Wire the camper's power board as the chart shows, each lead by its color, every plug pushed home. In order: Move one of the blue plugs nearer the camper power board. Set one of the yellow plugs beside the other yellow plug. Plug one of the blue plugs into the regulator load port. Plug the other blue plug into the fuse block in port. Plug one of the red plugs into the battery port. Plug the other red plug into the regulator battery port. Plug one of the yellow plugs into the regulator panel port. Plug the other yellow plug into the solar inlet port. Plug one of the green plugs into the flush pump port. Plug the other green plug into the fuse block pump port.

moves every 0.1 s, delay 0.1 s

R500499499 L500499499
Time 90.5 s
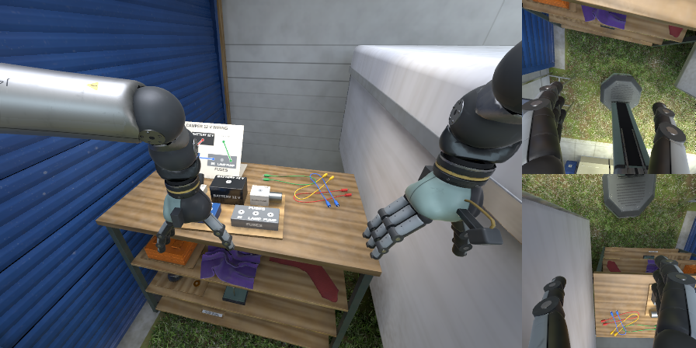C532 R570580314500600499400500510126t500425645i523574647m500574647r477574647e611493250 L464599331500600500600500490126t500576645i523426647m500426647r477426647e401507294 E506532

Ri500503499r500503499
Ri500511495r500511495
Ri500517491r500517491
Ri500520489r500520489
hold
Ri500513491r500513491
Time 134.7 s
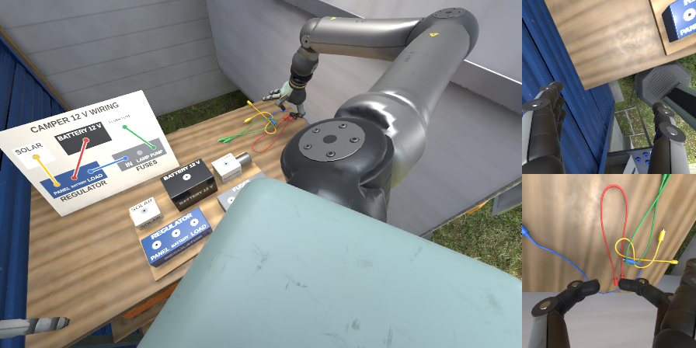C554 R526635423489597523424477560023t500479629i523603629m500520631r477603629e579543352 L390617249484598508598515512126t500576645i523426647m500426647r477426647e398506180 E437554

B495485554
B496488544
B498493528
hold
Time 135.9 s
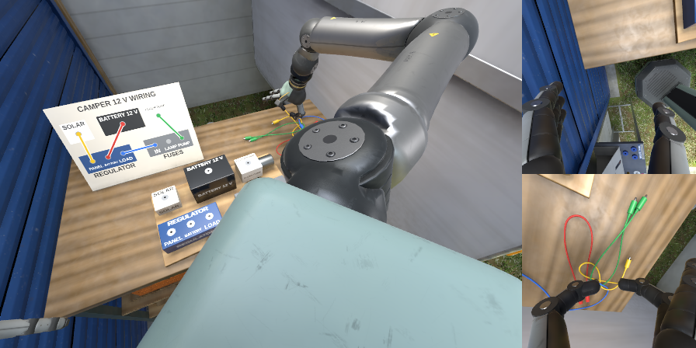C554 R526635423489597523424477560023t500479629i523603629m500520631r477603629e579543352 L390617249484598508598515512126t500576645i523426647m500426647r477426647e397506180 E437554

hold
R500498502500501500500
R498497509499504501500
R495499517498507502500
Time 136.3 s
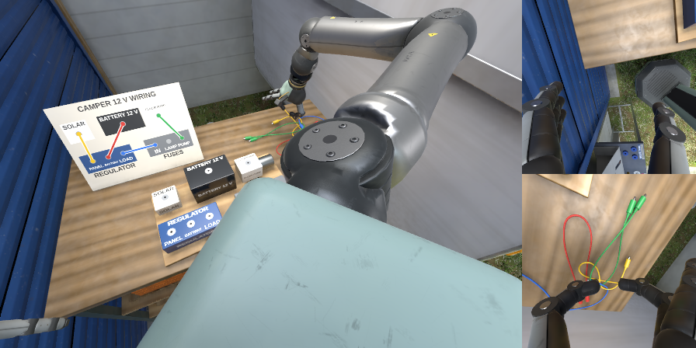C554 R525635425489597523425477563023t500479629i523603629m500520631r477603629e577543353 L390617249484598508598515512126t500576645i523426647m500426647r477426647e397506180 E437554

R492505525498510502500
R490511530498512502500
R491516530497513502500
R492519529497512502500
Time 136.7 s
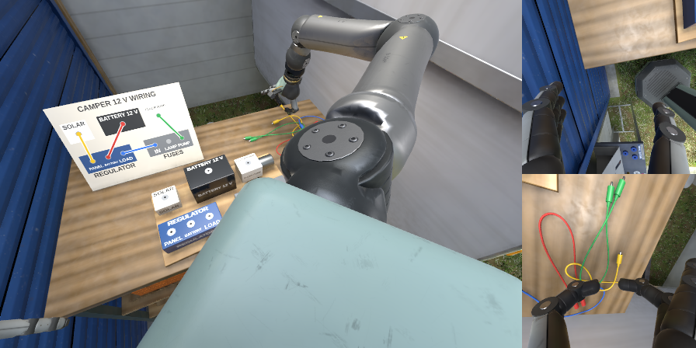C554 R522640437490597520438478575023t500479629i523603629m500520631r477603629e566549361 L390617249484598508598515512126t500576645i523426647m500426647r477426647e397506180 E437554

R492522526498511502500
R493526522499510502500
R495532517499508501500
R496534513500506501500
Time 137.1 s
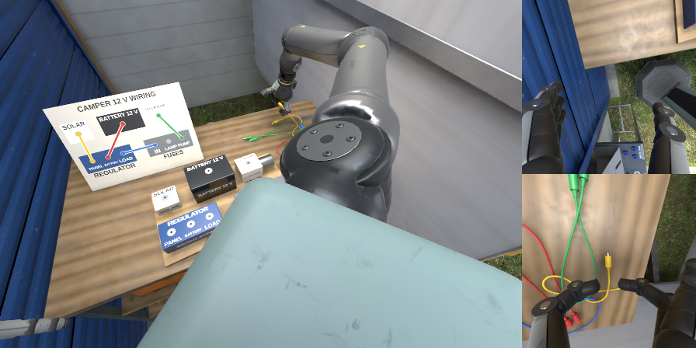C554 R519652447490598518451480584023t500479629i523603629m500520631r477603629e550557368 L390617249484598508598515512126t500576645i523426647m500426647r477426647e397506180 E437554

R497529508500504501500
R499520504
R500509500501501500500
hold
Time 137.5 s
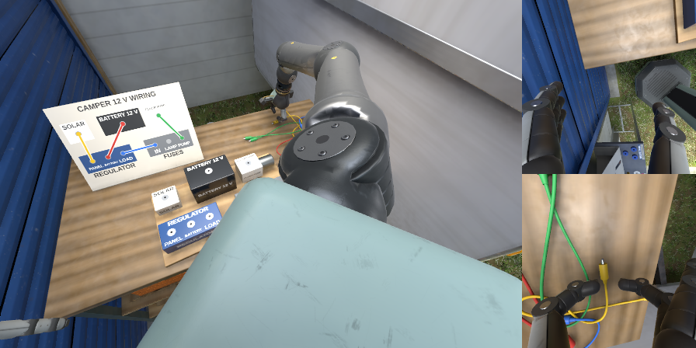C554 R518662450490598518454480586023t500479629i523603629m500520631r477603629e543562369 L390617249484598508598515512126t500576645i523426647m500426647r477426647e398506180 E437554

hold
hold
R500499499
hold
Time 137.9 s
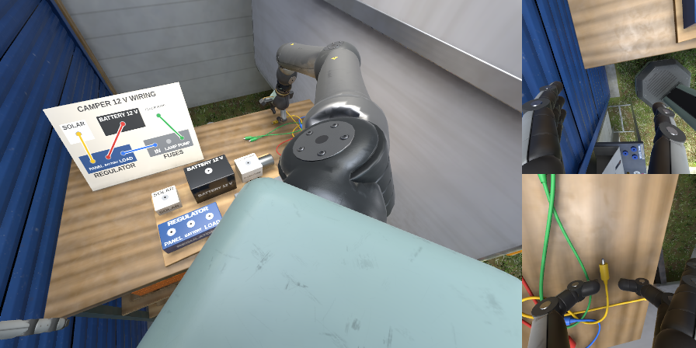C554 R518662450490598519454479586023t500479629i523603629m500520631r477603629e543562370 L390617249484598508598515512126t500576645i523426647m500426647r477426647e397506180 E437554

hold
R503502500497500498500
R504505501494500497500
R501509499495501498500
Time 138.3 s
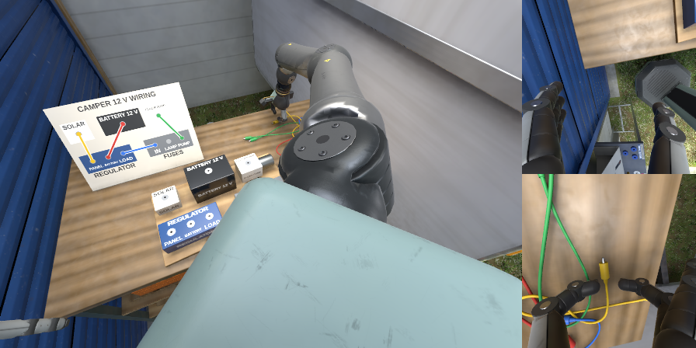C554 R518663451492599515454483587023t500479629i523603629m500520631r477603629e539564370 L390617249484598508598515512126t500576645i523426647m500426647r477426647e397506180 E437554

R500511499498501499500e463518499
R501511498e476515497
R501509498
R502507497
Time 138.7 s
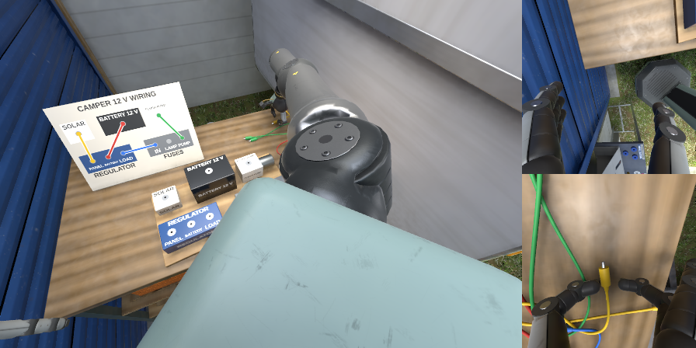C554 R519668451493599512454486588023t500479629i523603629m500520631r477603629e523572370 L390617249484598508598515512126t500576645i523426647m500426647r477426647e398506180 E437554

R501506496
hold
hold
hold
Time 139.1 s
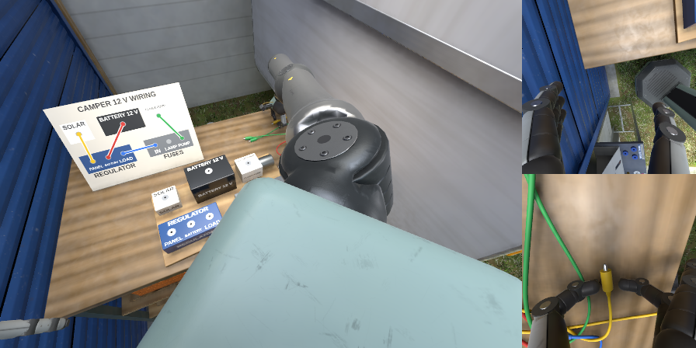C554 R519671451494599512454486588023t500479629i523603629m500520631r477603629e521574370 L390617249484598508598515512126t500576645i523426647m500426647r477426647e397506180 E437554

Rt500500499
hold
hold
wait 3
Rt500503500m500497500
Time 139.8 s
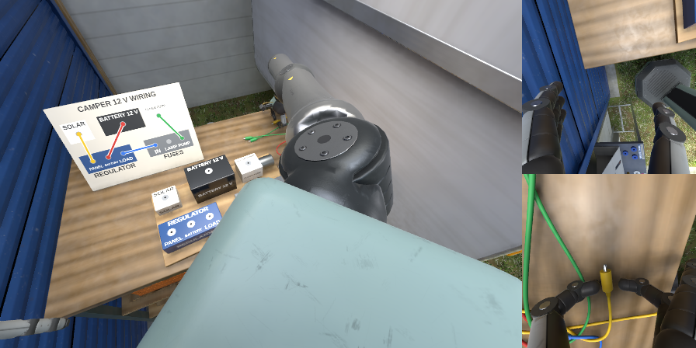C554 R519671451494599512454486588023t500479628i523603629m500520631r477603629e521574370 L390617249484598508598515512126t500576645i523426647m500426647r477426647e397506180 E437554

Rt500504500m500495500
Rm500495500
Rt500504501m500495500
Rm500495500
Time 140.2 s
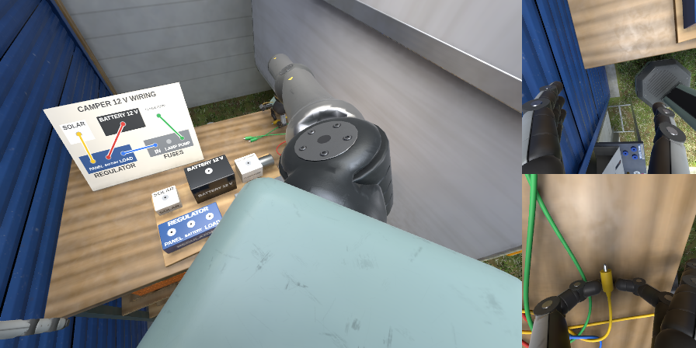C554 R519671451493599512454486588015t500482629i523603629m500515631r477603629e521574370 L390617249484598508598515512126t500576645i523426647m500426647r477426647e397506180 E437554

Rt500503500m500495500
R500499496t500504500m500495500
Rt500502498i500499501m500495497r500499501
R501500497t500508495i500496503m500486492r500496503
